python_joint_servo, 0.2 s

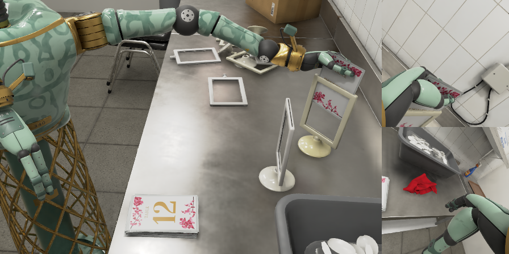R joints 150 31 55 126 93 61 -92, 373 -88 239, 0 0 -100, 100 0 0, 81, tips 13 -10 103, 18 89 104, 3 90 105. L joints 106 62 27 40 109 -19 -63, 537 584 250, 99 -17 -4, -16 -98 9, 0, tips 13 -34 105, 18 -43 106, 4 -46 105. Torso joints 722. Camera 864 -177 663, -60 52 -61, 65 76 0
right.servo_j([2.610, 0.543, 0.960, 2.198, 1.626, 1.057, -1.605])
right.gripper.move(0.081)
right.move_thumb(0.013, -0.010, 0.103)
right.move_index(0.018, 0.089, 0.104)
right.move_middle(0.003, 0.090, 0.105)
left.servo_j([1.851, 1.078, 0.469, 0.693, 1.905, -0.332, -1.100])
left.gripper.move(0.000)
left.move_thumb(0.013, -0.034, 0.105)
left.move_index(0.018, -0.043, 0.106)
left.move_middle(0.004, -0.046, 0.105)
torso.move(0.722)

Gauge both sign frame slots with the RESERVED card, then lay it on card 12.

left.servo_j([1.873, 1.089, 0.471, 0.724, 1.941, -0.328, -1.159])
left.gripper.move(0.001)
left.move_thumb(0.014, -0.042, 0.102)
left.move_index(0.017, -0.038, 0.104)
left.move_middle(0.004, -0.044, 0.104)
